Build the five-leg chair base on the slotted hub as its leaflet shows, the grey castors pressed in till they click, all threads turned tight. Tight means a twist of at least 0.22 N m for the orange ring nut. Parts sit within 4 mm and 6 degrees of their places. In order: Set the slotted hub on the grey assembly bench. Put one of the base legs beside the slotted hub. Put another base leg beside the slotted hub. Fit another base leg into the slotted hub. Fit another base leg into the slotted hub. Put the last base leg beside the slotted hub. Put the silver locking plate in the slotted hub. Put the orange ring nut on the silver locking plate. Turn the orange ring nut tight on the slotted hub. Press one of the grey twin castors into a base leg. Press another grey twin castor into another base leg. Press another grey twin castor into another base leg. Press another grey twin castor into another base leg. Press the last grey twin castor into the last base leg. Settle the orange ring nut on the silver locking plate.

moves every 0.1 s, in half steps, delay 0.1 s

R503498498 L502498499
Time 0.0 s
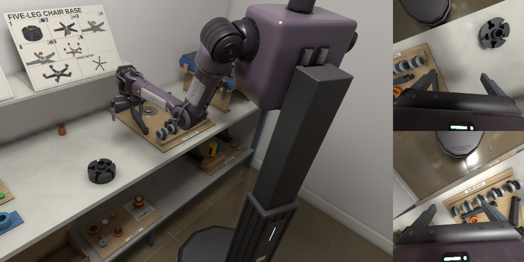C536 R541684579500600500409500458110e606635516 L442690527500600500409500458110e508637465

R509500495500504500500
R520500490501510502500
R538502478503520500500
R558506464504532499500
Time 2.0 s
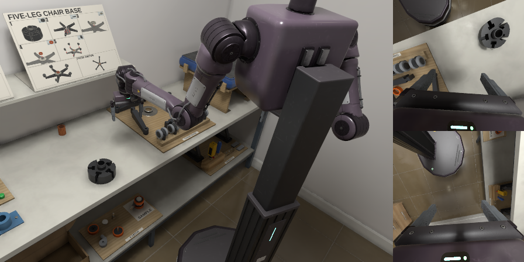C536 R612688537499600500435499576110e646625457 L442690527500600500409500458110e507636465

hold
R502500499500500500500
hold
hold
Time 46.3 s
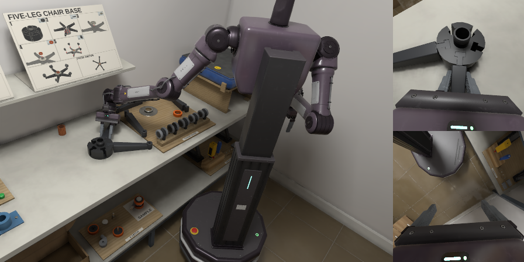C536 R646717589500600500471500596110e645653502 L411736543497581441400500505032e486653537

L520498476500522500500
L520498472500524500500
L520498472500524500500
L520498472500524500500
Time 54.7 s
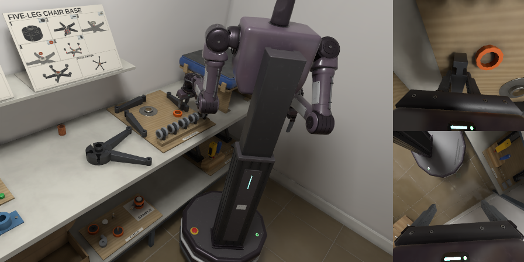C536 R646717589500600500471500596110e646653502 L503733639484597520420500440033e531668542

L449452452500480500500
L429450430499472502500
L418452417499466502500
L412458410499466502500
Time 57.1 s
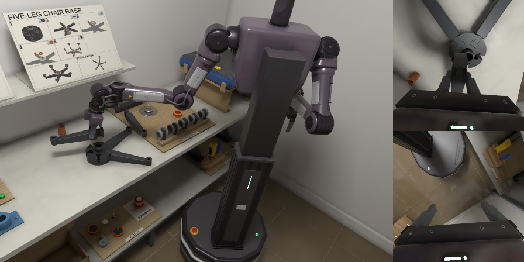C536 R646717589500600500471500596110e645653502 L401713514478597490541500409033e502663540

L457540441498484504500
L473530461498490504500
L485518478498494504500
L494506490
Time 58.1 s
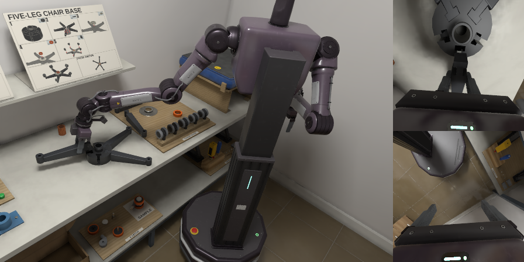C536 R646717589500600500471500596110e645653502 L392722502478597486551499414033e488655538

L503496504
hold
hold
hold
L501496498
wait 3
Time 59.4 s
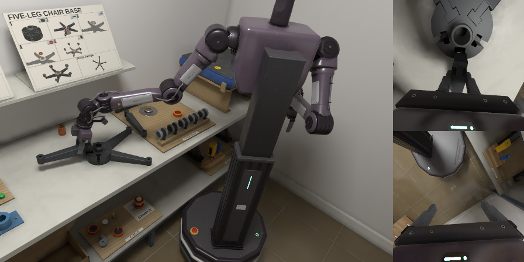C536 R646717589500600500471500596110e645653502 L392724502478596486551499414033e488655538

L505512503
L505512503
L504512500
L503506499
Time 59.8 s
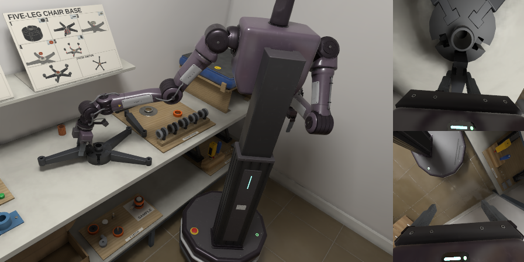C536 R646717589500600500471500596110e645653502 L393727503478596486551499414033e488655538

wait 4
L501496498
L502496496
hold
L501496498
hold
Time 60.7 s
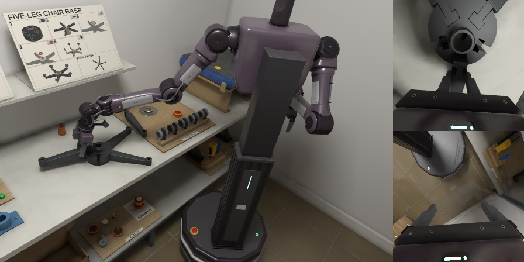C536 R646717589500600500471500596110e645653502 L393728503478597486551500414033e488655538

hold
L501516498
L501534498
L503538499
L503530499500500500515
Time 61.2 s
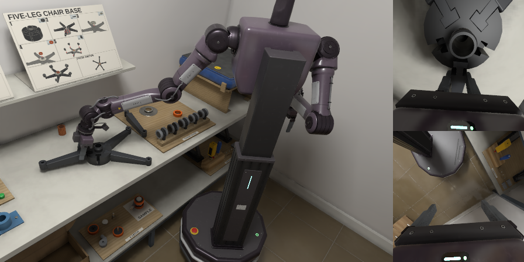C536 R646717589500600500471500596110e645653502 L393733503478597486551500414033e487654538

L502516501
hold
hold
L503498499
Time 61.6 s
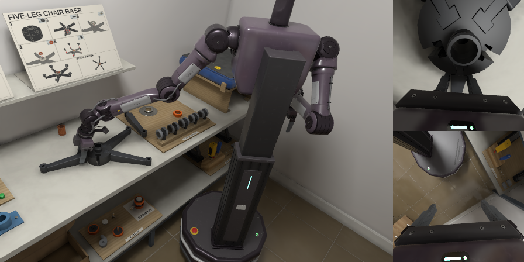C536 R646717589500600500471500596110e645653502 L393737503478597486551499414046e485653537

hold
hold
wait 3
L504498500
hold
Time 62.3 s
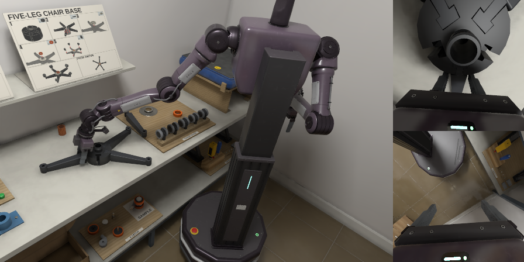C536 R646717589500600500471500596110e645653502 L393737502478597486551499414048e485653537

L502500501
hold
hold
L503480499
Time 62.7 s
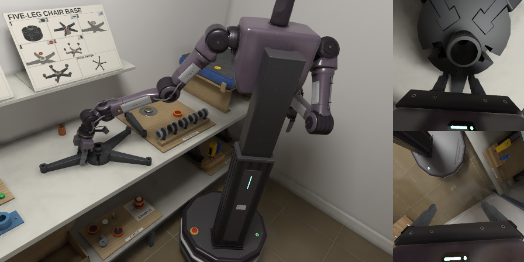C536 R646717589500600500471500596110e645653502 L393737503478597486551499414048e485653537

L504462502500500500506
L503452511499500502500
L503448524496502503500
L508454557491502504500
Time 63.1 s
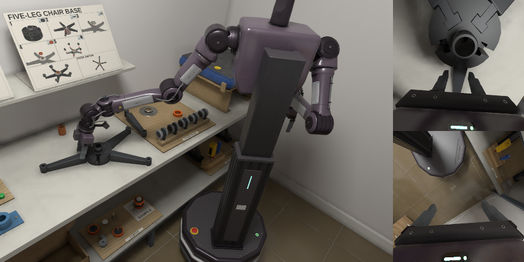C536 R646717589500600500471500596110e645653502 L393729504477596485551499414048e488655539

L514464592487502507500
L523480617487500507500
L529490627488498509500
L535502625488498509500
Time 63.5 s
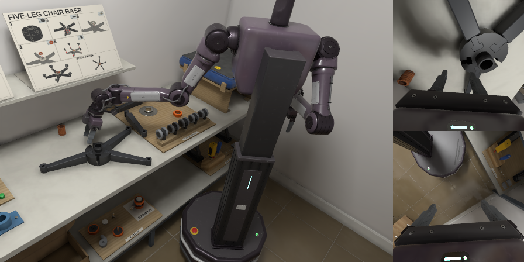C536 R646717589500600500471500596110e645653502 L397722526472593477551494414054e498661544

L541508622489498508500
L544510621492496507500e514502533
L543510623493494505500
L543508623493494505500
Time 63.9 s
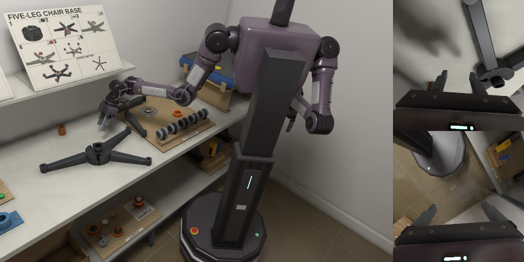C536 R646717589500600500471500596110e645653502 L406724553467589469554491416054e505663549

L544502621494492503500
L545498622496492500500
L545494622499490497500
L545490622505488496500
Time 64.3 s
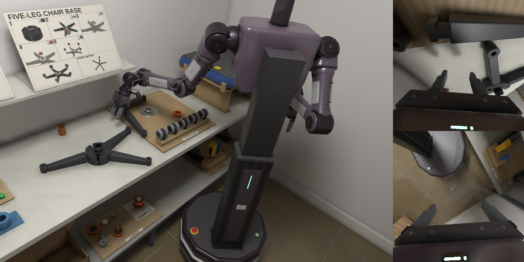C536 R646717589500600500471500596110e645653502 L415725581468587463559488420054e502660563

L545484624509488491500
L545484627517486486500
L549486629525484484500
L551492625531484480500
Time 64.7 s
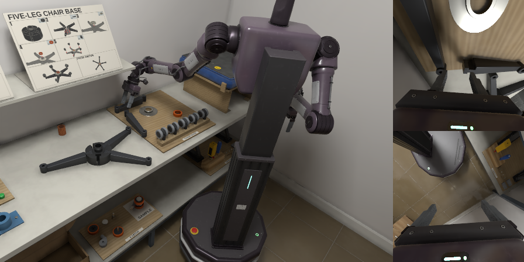C536 R646717589500600500471500596110e645653502 L425722610478592468566490426054e499650582

L553502617537484477500
L545510597536484479500
L537514575531488485500
L526514548522492489500
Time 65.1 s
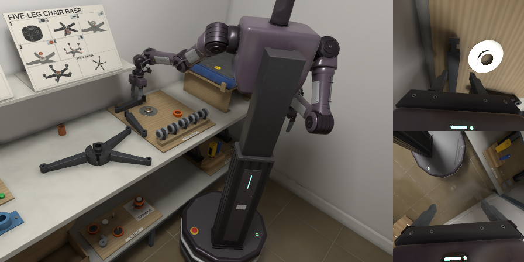C536 R646717589500600500471500596110e645653502 L435724634496600491574497433054e499641593

L517510527513494493500
L506502510508498498500
hold
hold
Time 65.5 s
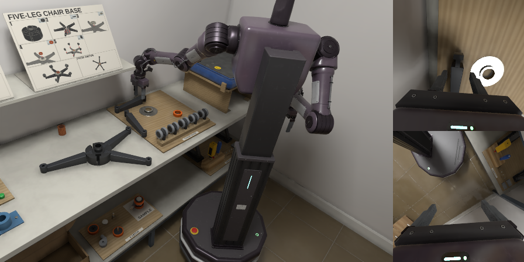C536 R646717589500600500471500596110e645653502 L438726640500600500576500435054e501640595

hold
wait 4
L503498495
hold
hold
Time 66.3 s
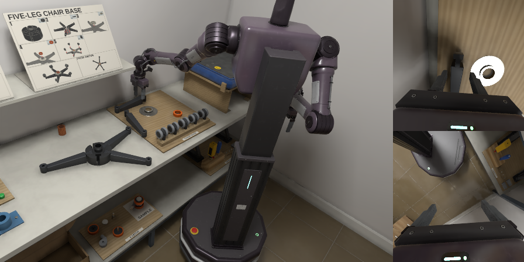C536 R646717589500600500471500596110e645653502 L438726639500600500576500435054e501641595

L503496499
hold
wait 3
L499512502500502500500
L496528507
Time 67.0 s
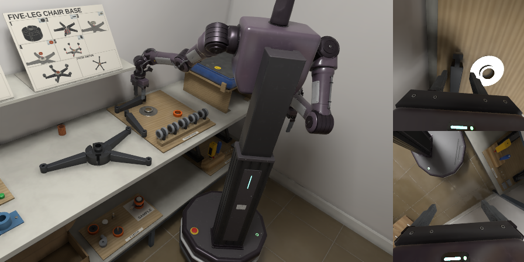C536 R646717589500600500471500596110e645653502 L438726639500600500576500435054e501641595

L497530505500502500500
L502524501
L504514497
hold
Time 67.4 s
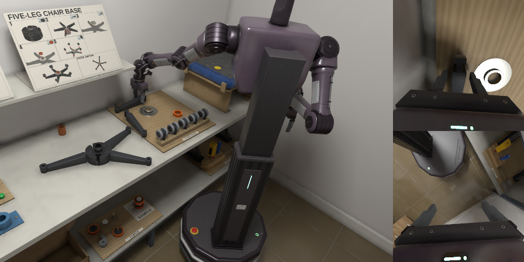C536 R646717589500600500471500596110e645653502 L438733641501600500575499434054e497638594

hold
L504496497500500500460
L501498498500500500460
L501498498500500500460
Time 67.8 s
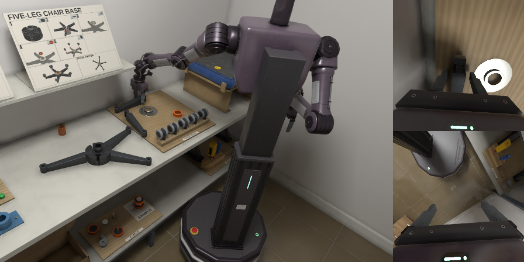C536 R646717589500600500471500596110e645653502 L438733641500600500575500434054e497638594

hold
L504496497502500501460
L504496497502500501462
hold
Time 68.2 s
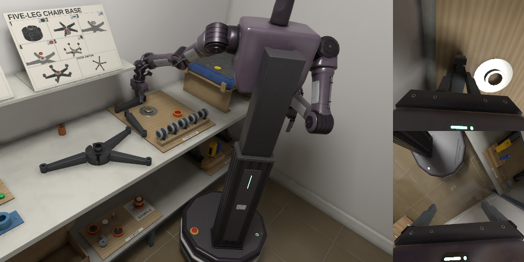C536 R646717589500600500471500596110e645653502 L438733641500600500575500434033e497638594

L501496498500500500500
hold
hold
hold
